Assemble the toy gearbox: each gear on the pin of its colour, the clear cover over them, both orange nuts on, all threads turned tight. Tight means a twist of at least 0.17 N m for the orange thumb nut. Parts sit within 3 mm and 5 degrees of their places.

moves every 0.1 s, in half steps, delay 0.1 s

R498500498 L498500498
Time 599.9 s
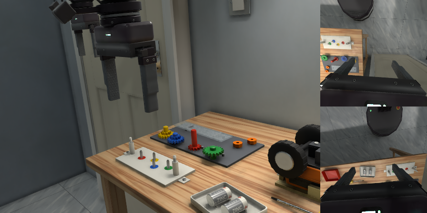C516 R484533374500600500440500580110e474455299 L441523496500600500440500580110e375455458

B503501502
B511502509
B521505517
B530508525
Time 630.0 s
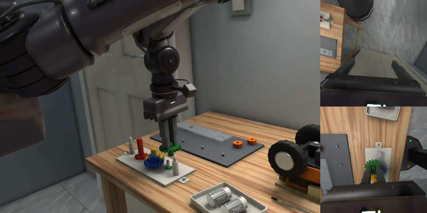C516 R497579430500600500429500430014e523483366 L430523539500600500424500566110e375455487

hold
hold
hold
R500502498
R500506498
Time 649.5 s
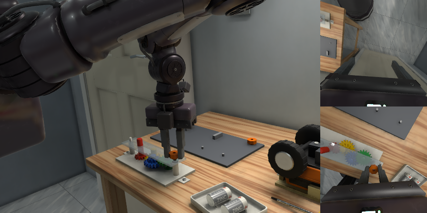C516 R501581420499600500582500442024e524487355 L430523539500600500424500566110e375455487

R500500500500614500500
R500500498502614500500
R500500498500614498500e502506502
R500500498500614500500
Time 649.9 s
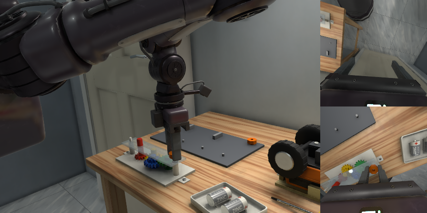C516 R501581420500600500509500400024e524490354 L430523539500600500424500566110e375455487

R500500498500614500500
R500500498500612500500e497492508
R500500498500612500500e495480509
R500500498500614500500
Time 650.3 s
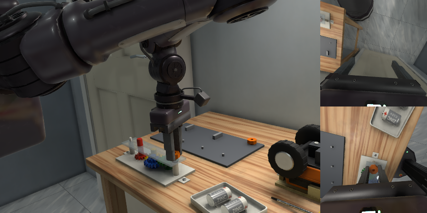C516 R501581420500600500430500428024e524489354 L430523539500600500424500566110e375455487

R500500498500614500500
R500500498500614500500
R498500498500614500500e501502506
R498500498500612500500e495484513
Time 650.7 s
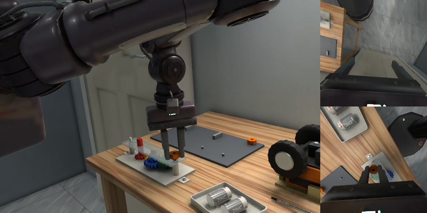C516 R501581420500600500400500507024e525491354 L430523539500600500424500566110e375455487

R498500498500612500500
R498500498500606500511e501502506
R498500498500566500500
hold
